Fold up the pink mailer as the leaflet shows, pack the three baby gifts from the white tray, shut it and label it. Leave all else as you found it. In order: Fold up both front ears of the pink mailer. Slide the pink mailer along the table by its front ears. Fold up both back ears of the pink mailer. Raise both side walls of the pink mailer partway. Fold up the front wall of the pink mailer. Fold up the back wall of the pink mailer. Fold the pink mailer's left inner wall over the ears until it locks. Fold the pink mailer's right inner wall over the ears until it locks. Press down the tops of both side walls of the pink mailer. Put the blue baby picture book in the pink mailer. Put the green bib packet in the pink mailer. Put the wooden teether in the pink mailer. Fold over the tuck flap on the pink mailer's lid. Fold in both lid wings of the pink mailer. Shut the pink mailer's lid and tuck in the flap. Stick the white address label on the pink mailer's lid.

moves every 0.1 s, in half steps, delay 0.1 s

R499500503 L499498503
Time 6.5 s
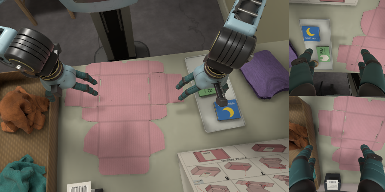C571 R441635299500600500599500515112t519434631i519566631m481566631r481434631e371590330 L540637301500600500401500485112t519566631i519434631m481434631r481566631e569593372

R499494503 L499494503
R499480503e502482499 L499480503e499482496
R498462501e502464499 L499462503e499464496
R498444501e502448499 L499444503e497448497
R499436503e504446499 L499436503e497444497
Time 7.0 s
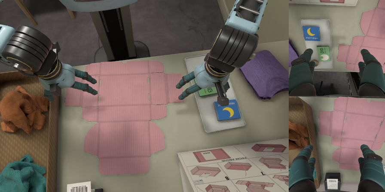C571 R441632299500600500599500515112t519434631i519566631m481566631r481434631e371587330 L540634301500600500401500485112t519566631i519434631m481434631r481566631e569591372

R499438503e504446499 L499438503e497444497
R499442503e502446499 L498440501e497446497
R499448503e502448499 L498446501e499448496
R499450503e502448499 L498450501e499448496
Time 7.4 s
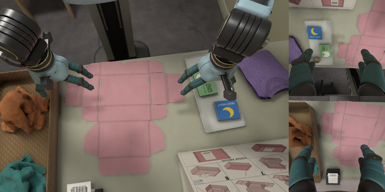C571 R441622299500600500599500515112t519434631i519566631m481566631r481434631e372578330 L540624301500600500401500485112t519566631i519434631m481434631r481566631e569581372

R499460503e499454498 L499460503e499452498
hold
hold
hold
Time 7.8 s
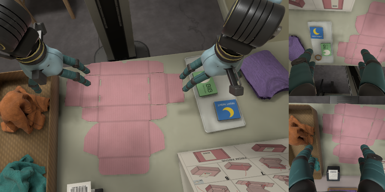C571 R441615299500600500599500515112t519434631i519566631m481566631r481434631e371570330 L540617301500600500401500485112t519566631i519434631m481434631r481566631e569573372

hold
hold
hold
R490516495495500487500t500507500i500493500m500493500r500507500 L494502502495514498500t500493500i500507500m500507500r500493500
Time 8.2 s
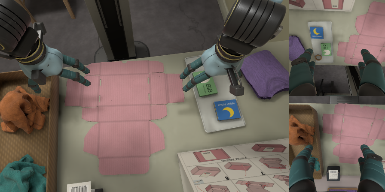C571 R441615299500600500599500515112t519434631i519566631m481566631r481434631e371570330 L540617301500600500401500485112t519566631i519434631m481434631r481566631e569573372

R480534488491500476500t500512500i500488500m500488500r500512500 L490504502492530495500t500488500i500512500m500512500r500488500
R472550483487500466500t500511500i500489500m500489500r500511500 L486508501489542494500t500488500i500512500m500512500r500488500
R470554484486502463500t500511499i500489499m500489499r500511499 L483506500488544492500t500489500i500511500m500511500r500489500
R470556484486502463500t500511500i500489500m500489500r500511500 L484508502489544494500t500489500i500511500m500511500r500489500
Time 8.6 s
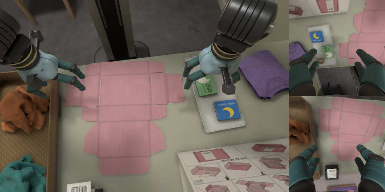C571 R439620297513599495598488515093t519446631i519555632m481555632r481445632e364574332 L539618301502600496400502501092t519554631i519445631m481445631r481555631e569574372

R472556483486502463500t500511500i500489500m500489500r500511500 L486508501489544494500t500489500i500511500m500511500r500489500
R472554483486500463500t500512500i500488500m500488500r500512500 L487510501489546494500t500489500i500511500m500511500r500489500
R472554483486500463500t500512500i500489500m500489500r500511500 L487510501489546494500t500489500i500511500m500511500r500489500
R472554483486502463500t500512500i500489500m500489500r500511500 L487510501489546494500t500489500i500511500m500511500r500489500
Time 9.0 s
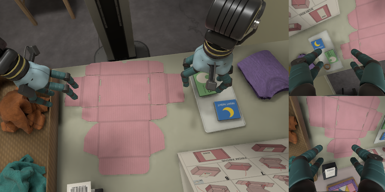C571 R435630293534593488593468516065t519460631i519542631m481542631r481458631e352582339 L537620300504599488404507527067t519540631i519458631m481458631r481542631e570575374

R472552483484502465500t500512500i500488500m500488500r500512500 L487510501489544494500t500488500i500511500m500511500r500489500
R480536488488502475500t500512500i500488500m500488500r500512500 L487508501487544494500t500488500i500512500m500512500r500488500e506500510
R490518495t500512500i500488500m500488500r500512500 L487508501486544492500t500487500i500512500m500512500r500488500
Rt500512500i500487500m500487500r500513500 L488508502486544492500t500487500i500513500m500513500r500487500
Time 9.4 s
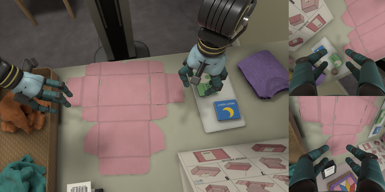C571 R431638290551584481586453518037t519475631i519529632m481529632r481471632e343589348 L534622300504598481414514550039t519526632i519470632m481470632r481530632e572576375

R501500502t500506500i500488500m500488500r500512500 L490510502489544494500t500494499i500513499m500513499r500487499
Rt500504500i500494500m500494500r500506500 L490510502489544494500t500495499i500506499m500506499r500494499
Rt500502499i500498499m500498499r500502499 L487510501489546494500t500499500i500503500m500503500r500497500
Rt500506498i500493497m500493497r500507497 L487510501489546494500t500494498i500507497m500507497r500493497
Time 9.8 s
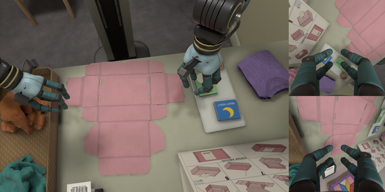C571 R431638290551584480586452518017t519484631i519517632m481517632r481483632e342589349 L533623300503596473431521569018t519516631i519482631m481482631r481518631e573577378

Rt500501500i500498500m500498500r500502500 L487508501489546494500t500499500i500503500m500503500r500497500
L487508501489544494500t500494498i500509497m500509497r500491497
Ri500501501m500501501r500499501 L490510502489544494500t500502501i500498501m500498501r500502501
L487510501487544494500i500498501m500498501r500502501
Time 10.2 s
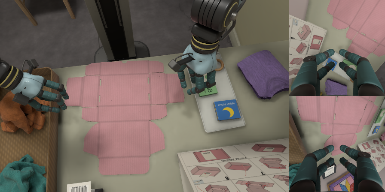C571 R431638290551584481586452518013t519486631i519515631m481515631r481485631e343589348 L530625299499594467452529583007t519512630i519488629m481488629r481512629e575579380

L489510500487544494500
L489510500489544494500
L489510500489546494500
L487508501489546494500e504500509
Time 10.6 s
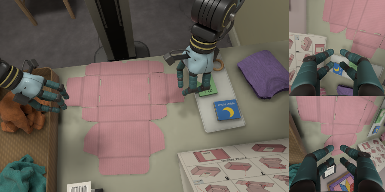C571 R431638290551584481586452518014t519485631i519515631m481515631r481485631e343589348 L528627299493592462476536590013t519515631i519485631m481485631r481515631e576581382

Re501494497 L487508501489546494500
L488508502488544492500
L490510502486544492500
L489512500487544494500
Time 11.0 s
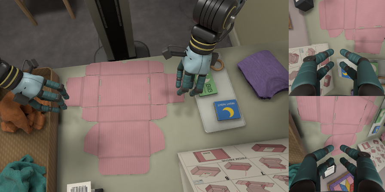C571 R431638290551584480586452518014t519485631i519515631m481515631r481485631e343589348 L526628298486590458502542591014t519515631i519485631m481485631r481515631e577581384

L489510500487544494500
L489508500489546494500
L489510500489546494500
L489508498489544494500
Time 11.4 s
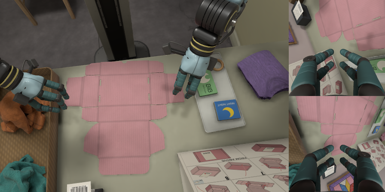C571 R431638290551584481586452518014t519485631i519515631m481515631r481485631e343589348 L524630298479588457527548584014t519515631i519485631m481485631r481515631e577582386

L489510500489544494500
L487510501488544492500
L487510501488546492500
L489508498487546494500
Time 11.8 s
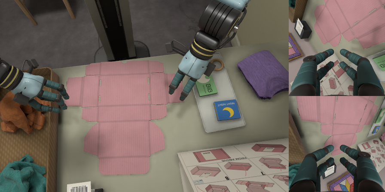C571 R431638290551584481586452518014t519485631i519515631m481515631r481485631e343589348 L522632297471586458549551570014t519515631i519485631m481485631r481515631e578584386

L489508498487544494500
L489508498487544494500
L487510501489544494500
L489510500488546492500
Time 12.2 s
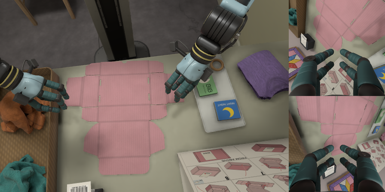C571 R431638290551584481586452518014t519485631i519515631m481515631r481485631e343589348 L520634297464584460568553551014t519515631i519485631m481485631r481515631e578585386

L489510500488546492500
L489510498488546492500
L487510499489544494500e491502482
L487510499489544494500e493502481
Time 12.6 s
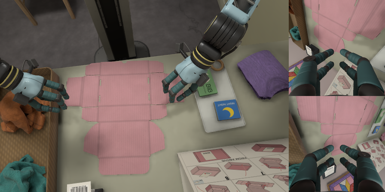C571 R431638290551584480586452518014t519485631i519515631m481515631r481485631e343589348 L518636296458584466581552528014t519515631i519485631m481485631r481515631e577587384

L487508499489544494500e492502479
L489508500489544494500e492506479
L489508500489542494500e490506480
L491506499492530495500
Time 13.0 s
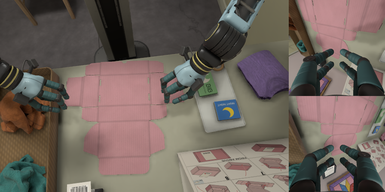C571 R431638290551584480586452518014t519485631i519515631m481515631r481485631e343588348 L516637296453584472587550503014t519515631i519485631m481485631r481515631e576587381

L496502500495516498500
hold
L499498503
hold
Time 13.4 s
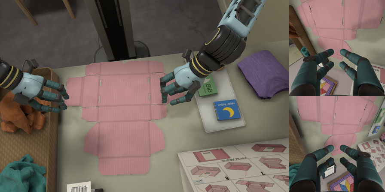C571 R431638290551584480586452518014t519485631i519515631m481515631r481485631e343588348 L515638296451583474587549493014t519515631i519485631m481485631r481515631e575588379

hold
hold
hold
R500498504 L500498504
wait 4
B496501500
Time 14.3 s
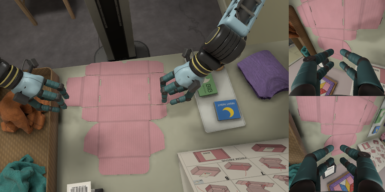C571 R431638291551584480586452518014t519485631i519515631m481515631r481485631e342588349 L515638296451583474587549493014t519515631i519485631m481485631r481515631e575588379

B486503499
B471507497
B457510495
B447513495
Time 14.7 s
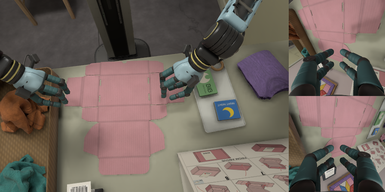C571 R431639297551584481586452518014t519485631i519515631m481515631r481485631e342588355 L515639302451584475587548493014t519515631i519485631m481485631r481515631e575588385

B442514495
B442514494
B447513494
B456511495
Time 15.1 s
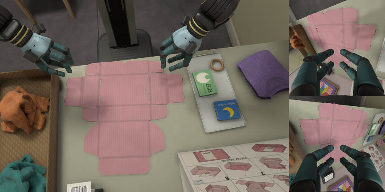C571 R431638324551584479586452517014t519485631i519515631m481515631r481485631e343588380 L515638327451583475587549491014t519515631i519485631m481485631r481515631e577588406

B469507497
B484503499
hold
hold
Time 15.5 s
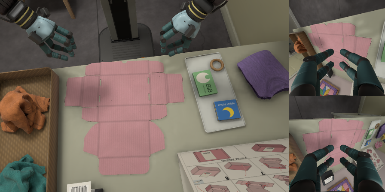C571 R431637336551584479586452516014t519485631i519515631m481515631r481485631e345589395 L516637339451583475587549490014t519515631i519485631m481485631r481515631e578588419

hold
hold
hold
hold
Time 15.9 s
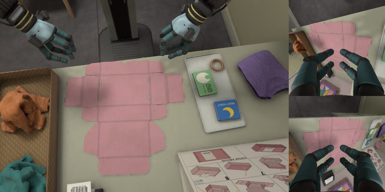C571 R431638334551584479586452516014t519485631i519515631m481515631r481485631e344588395 L515638337451584476587549490014t519515631i519485631m481485631r481515631e578588419

hold
hold
R500546500 L502546499
R501590502 L503590501
